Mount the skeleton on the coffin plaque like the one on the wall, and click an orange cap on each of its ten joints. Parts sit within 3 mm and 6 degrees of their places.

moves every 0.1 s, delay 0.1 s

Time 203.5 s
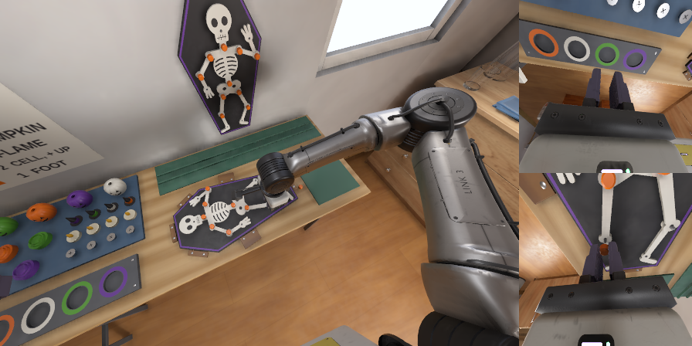C561 R509635305500600499460501592013e586565321 L371605246500600500591500541018e365569165

hold
hold
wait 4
R500502500502499500500
R500504500503499500500
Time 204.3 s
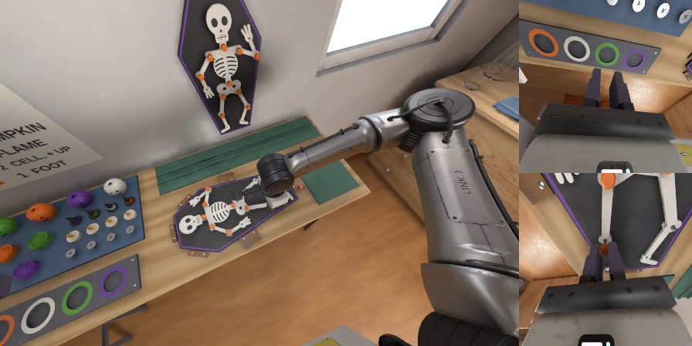C561 R510635305500600500460500592013e586565321 L371605246500600500591500541018e365569165

R500506500502499500500
R500506500
R500507500
R500507500
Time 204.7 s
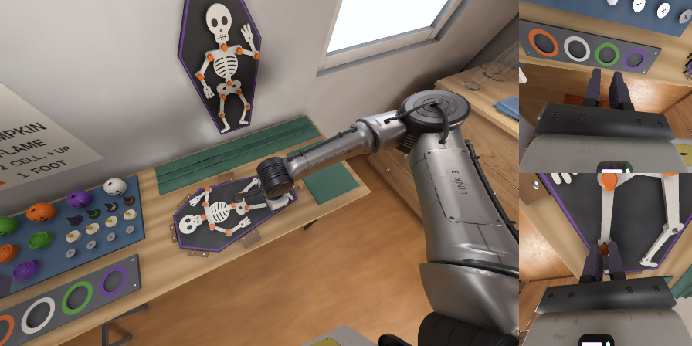C561 R510638305500600502459498591013e585566322 L371605246500600500591500541018e365569165

R500505500
R500504500
hold
hold
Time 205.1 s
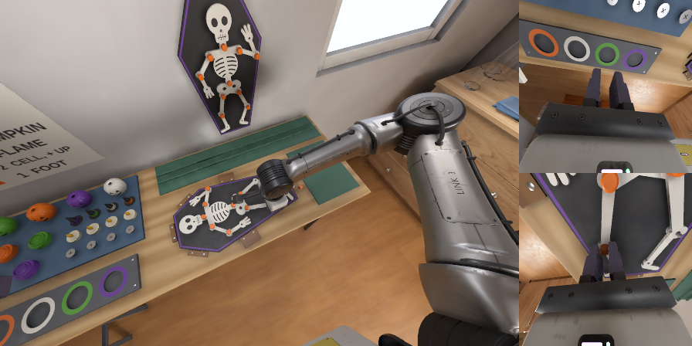C561 R509639305500600502458498591013e585568322 L371605246500600500591500541018e365569165

R500504500
R500507500
R500510500
R500512500
R500512500
hold
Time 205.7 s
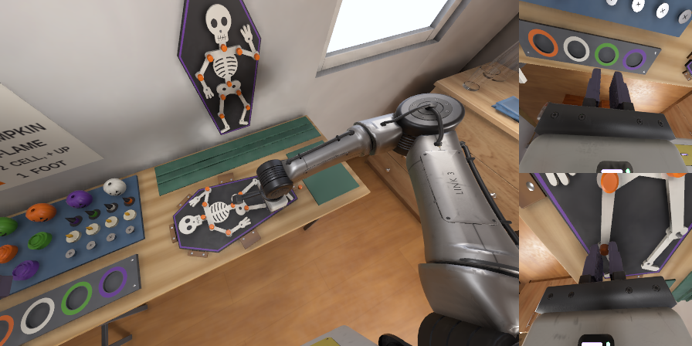C560 R509640305500600502458498591014e585568321 L371605246500600500591500541018e365570165

R500509500
R500506500
R500503500
R500500500
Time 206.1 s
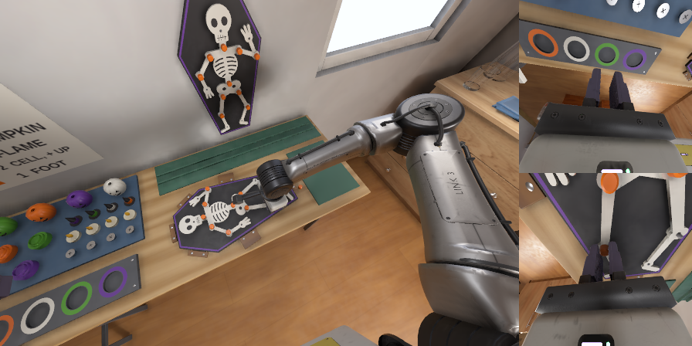C560 R509640305500600502458498591014e585568322 L371605246500600500591500541018e365569165

hold
hold
hold
R500500500500500500510
R500500500500500500507
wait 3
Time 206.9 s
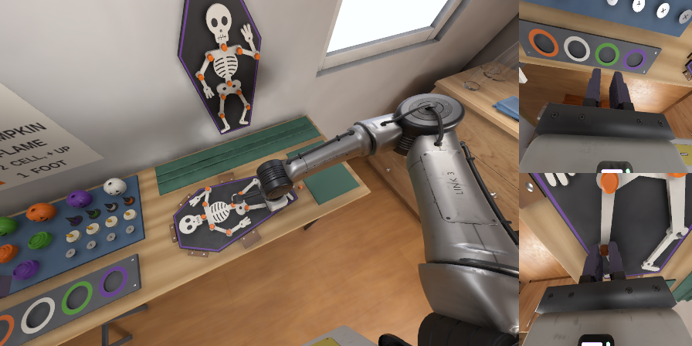C561 R509640305500600502459498591015e585568322 L371605246500600500591500541018e365569165

hold
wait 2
R500496500
R501491500
R508485505
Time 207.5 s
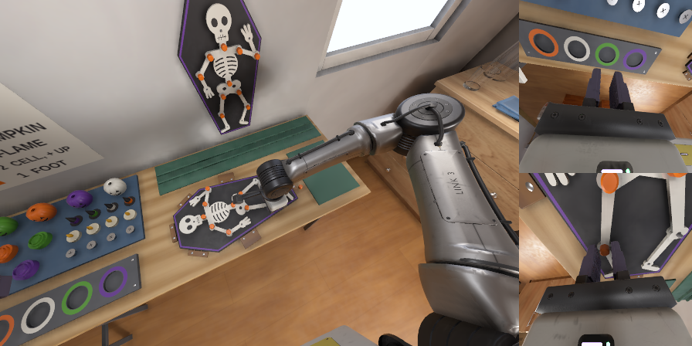C561 R509640305500600502459498591021e585568322 L371605246500600500591500541018e365569165

R517482511500500500524
R533487520499500500500e538488488
R546494527e550493482 Le500499500
R552499530499500500500e554498478
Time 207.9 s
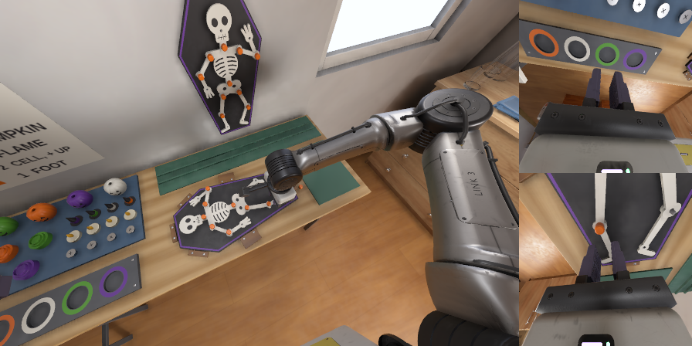C561 R516633309500600502458498591022e594563319 L371604246500600500591500541018e365569165

R548501528499500500500e547501478
R538503523e533503482
R527503517499500500500e522502487
R516507510
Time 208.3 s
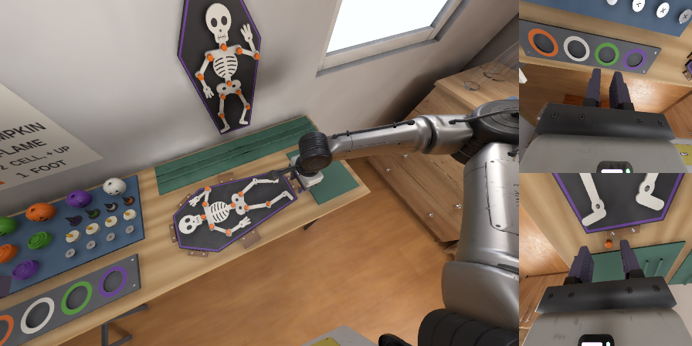C561 R536633321500600500458499591045e613564311 L371605246500600500591500541018e365569165

R508510504
R503509501
R500506501
hold
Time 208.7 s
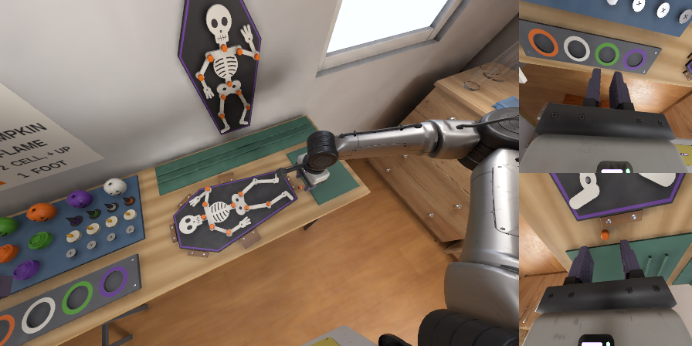C561 R540637323500600500458500591045e617565309 L371605246500600500591500541018e365569165

hold
hold
hold
hold
R498505499500500500480
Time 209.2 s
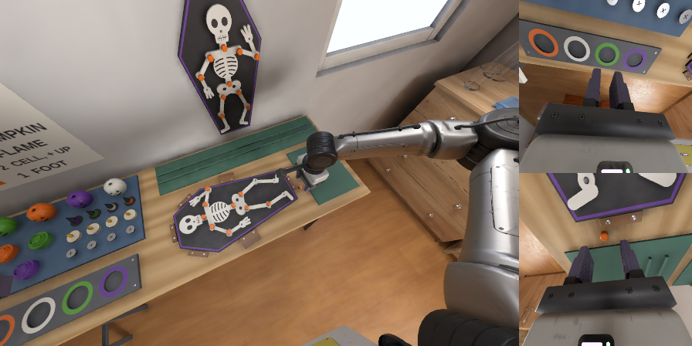C561 R540637323500600500458500591045e616566309 L371605246500600500591500541018e365569165

R497510498
R497513498
R498514499
R499513500
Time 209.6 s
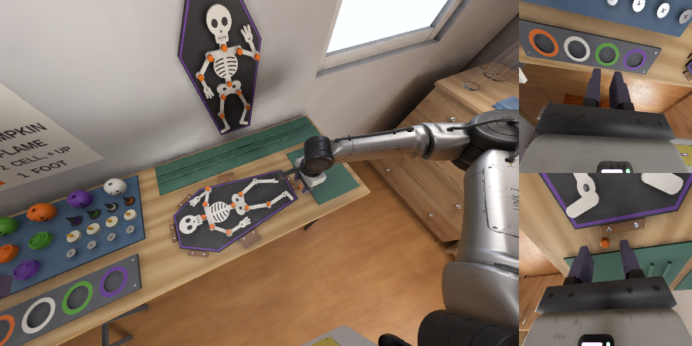C561 R539641323500600500458500591040e615567310 L371605246500600500591500541018e365569165

R500511500
R500507500
R500504500
R500502500
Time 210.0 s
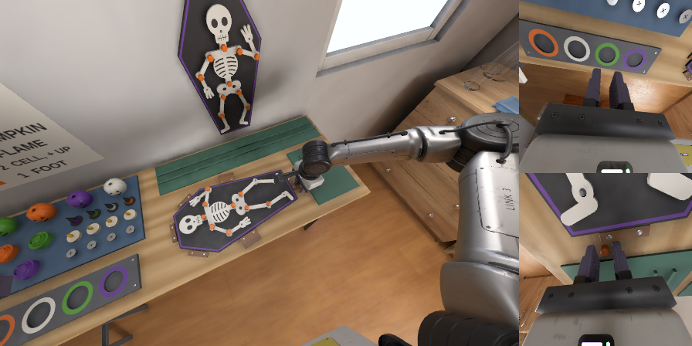C561 R539645323500600500458500591024e614570310 L371605246500600500591500541018e365569165

hold
R500502500500500500476
hold
hold
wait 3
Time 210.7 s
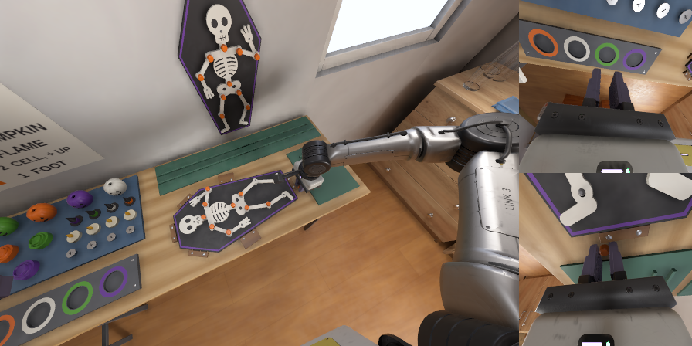C561 R539645323500600500458500591014e614570310 L371605246500600500591500541018e365569165

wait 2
R500498500
R500493500
R497481500500501500500
R492472501500503500500e495485502
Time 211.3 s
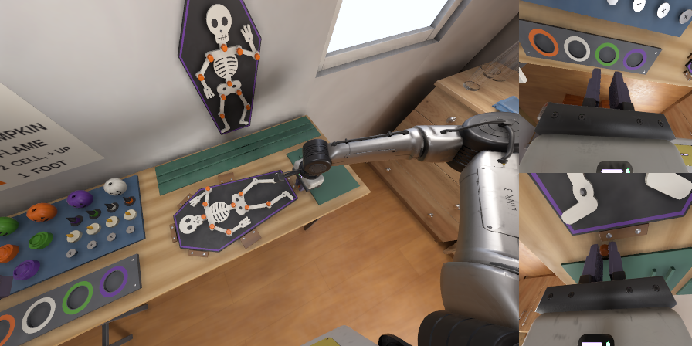C561 R539643323500600500459500591013e614569310 L371605246500600500591500541018e365569165

R477472502500509500500e481483510
R460479504500515500500
R444489505500520500500
R437497505500522500500
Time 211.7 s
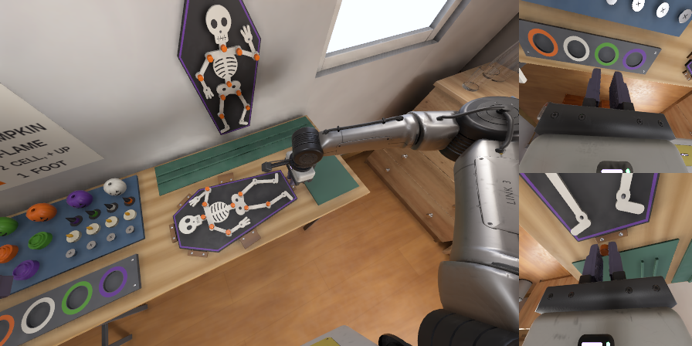C561 R527633324500600500473500596013e607564314 L371605246500600500591500541018e365569165

R440500504500521500500
R449501504500519500500e450500513
R461501503500515500500
R473501503500510500500
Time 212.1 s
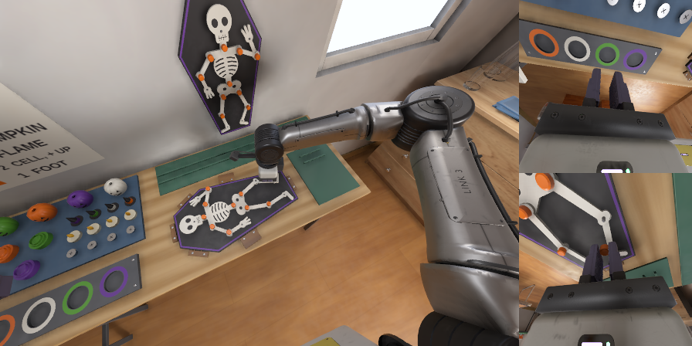C561 R504633326501600500502500600013e584564322 L371605246500600500591500541018e365569165

R485504501500506501500
R493507501
R498506500
R500503500
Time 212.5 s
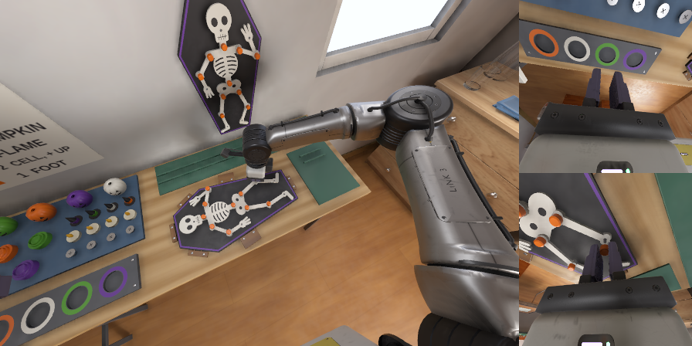C561 R498634326500600500509500600013e577565323 L371604246500600500591500541018e365569165

hold
hold
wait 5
R500502500499501500500
R500504501
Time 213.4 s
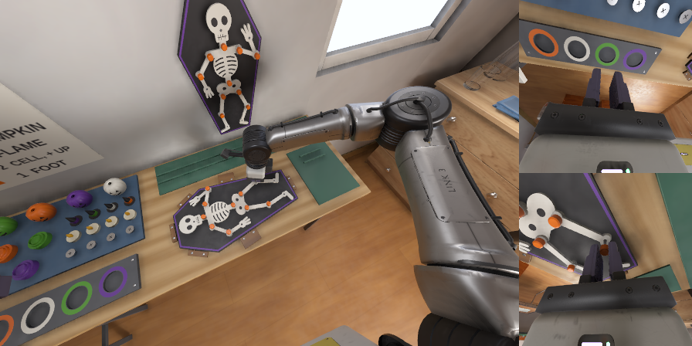C561 R498635326500600500509500600013e576565323 L371604246500600500591500541018e365569165

R499506500499500500500
R499507500
R500507500
R501506500
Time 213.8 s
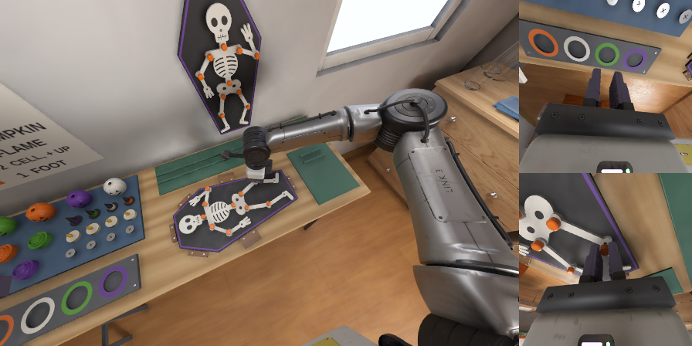C561 R498637326500600498510502600013e576567323 L371604246500600500591500541018e365569165

R500505500
R500504500
hold
R500502500
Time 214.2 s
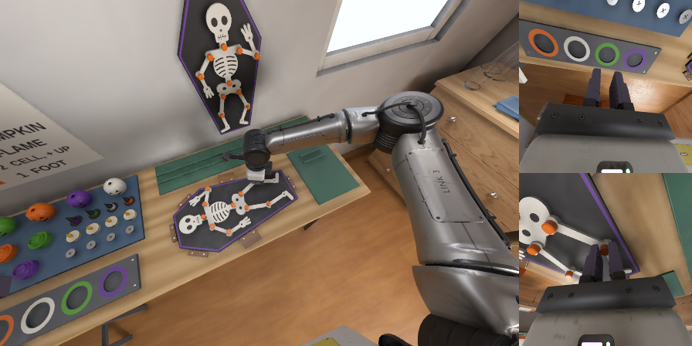C561 R498639326500600498510502600013e576568323 L371604246500600500591500541018e365569165

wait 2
R500504500
R500507500
R500510500
R500513500
R500513500
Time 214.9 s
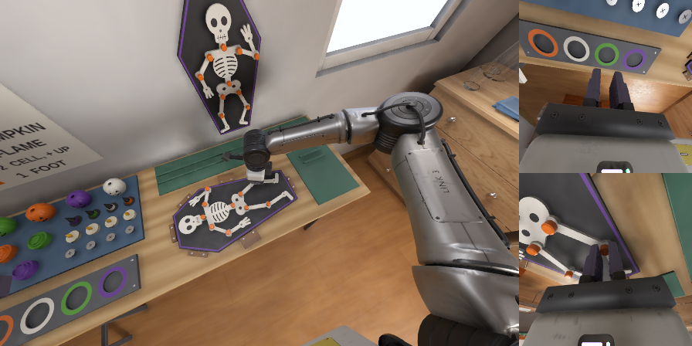C560 R498639326499600498509502600013e576568323 L371605246500600500591500541018e365569165

hold
R500509500
R500506500
R500504500
R500501500
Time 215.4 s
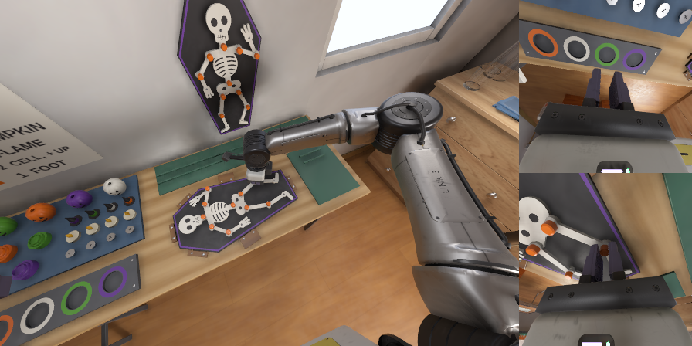C561 R498639326500600498509502600013e576569323 L371605246500600500591500541018e365569165

hold
hold
R500501500499500500510
R500501500499500500507
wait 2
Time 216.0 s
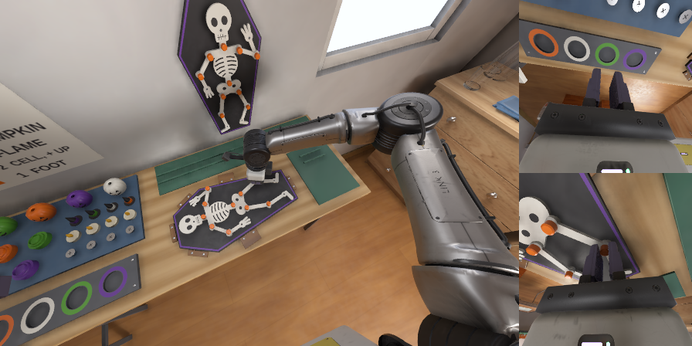C561 R498639326500600498509502600013e576569323 L371604246500600500591500541018e365569165

hold
hold
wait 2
R500497500 L500500500500500500540
R501492500500501500540 L500500500500500500540
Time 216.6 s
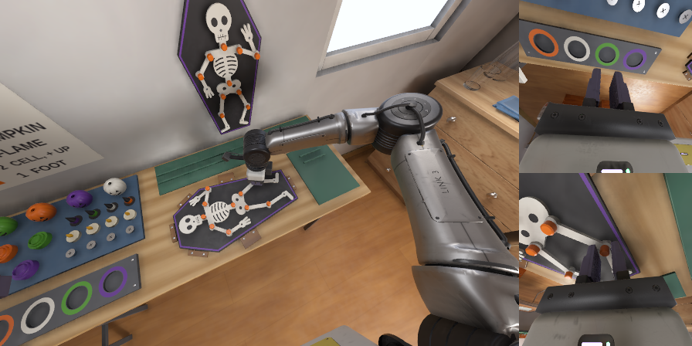C561 R498640326500600498509502600020e576569323 L371604246500600500591500541018e365569165

R505483501500503500540 L500500500500500500540
R512476501500508500540e513484498 L500500500500500500540
R527471500501517500540e529479494 L500500500500500500540e500498499
R542469500501525500540e545478489 L501501500500500500540
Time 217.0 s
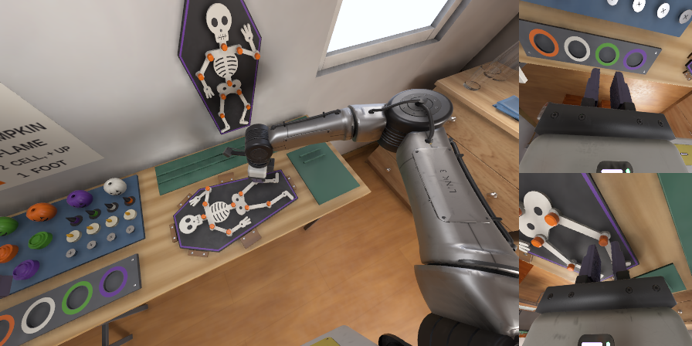C561 R500634326500600498515502599020e579566323 L371605246500600500591500542025e365569165

R554469499500532499540 L501502499500500500540
R558465500500535499540 L501499500500500500540
R558466500500535499540 L500499500500500500540
R555468500500534499539 L500500500500500500533
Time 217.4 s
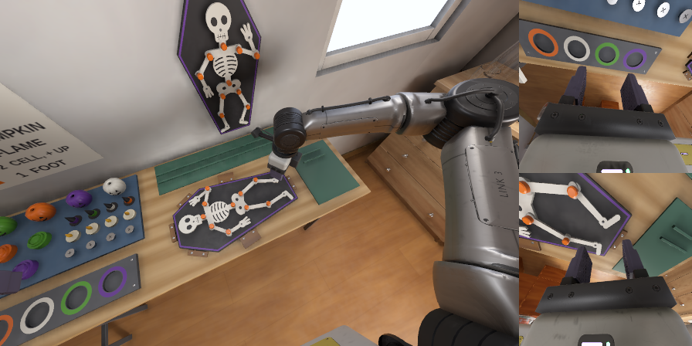C561 R523618326499600499559501581060e606556314 L371604246500600500591500541065e365569165

R550471500500531499500e547489472
R543475499500526499500
R533481500500520499500
R522488500500514499500
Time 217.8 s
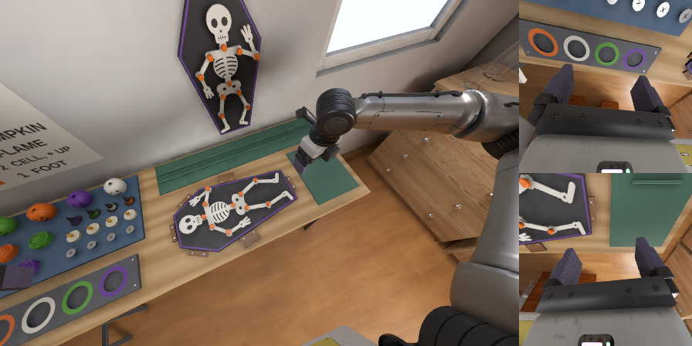C561 R541609326500600500584500554091e619554305 L371605246500600500591500541094e365570165

R512493500500508500500
R506496500
R502499501500501500500
hold
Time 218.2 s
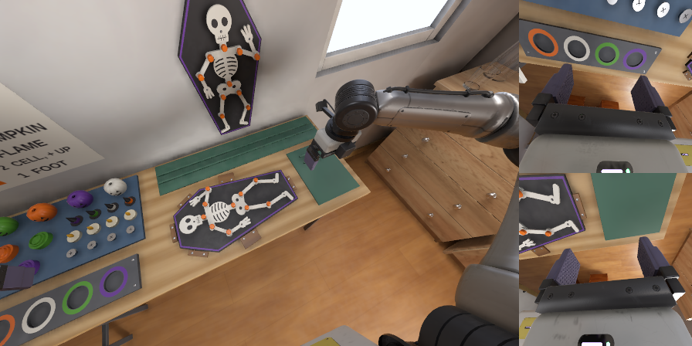C561 R547605326500600500591500542094e625554301 L371605246500600500591500541094e365570165

R500500500
hold
hold
hold
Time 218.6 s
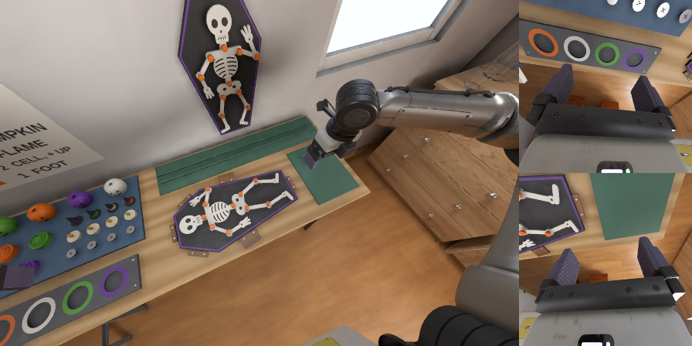C561 R548605326500600500591500541094e625554301 L371605246500600500591500541094e365570165

hold
hold
hold
hold
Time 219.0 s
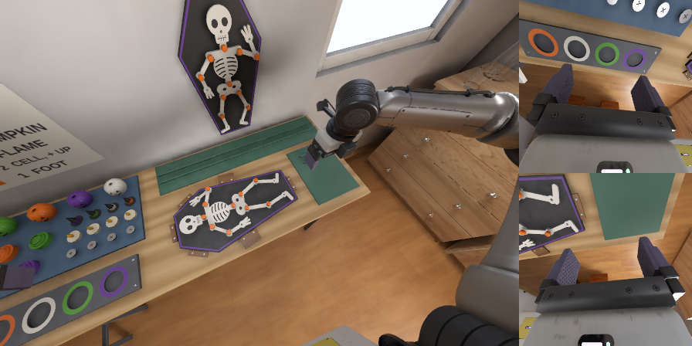C561 R548605326500600500591500541094e625554301 L371605246500600500591500541094e365570165

hold
hold
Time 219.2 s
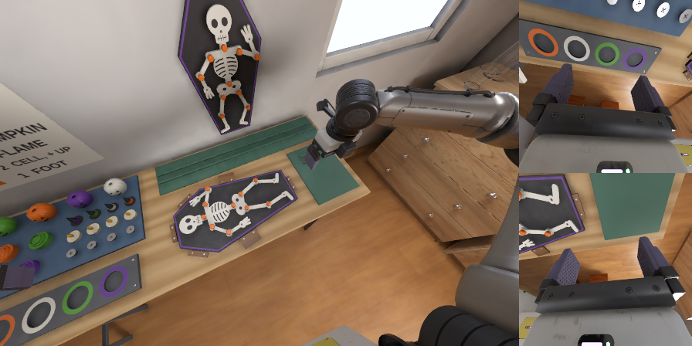C561 R548605326500600500591500541094e625554301 L371605246500600500591500541094e365570165

hold
hold
hold
hold
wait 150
done
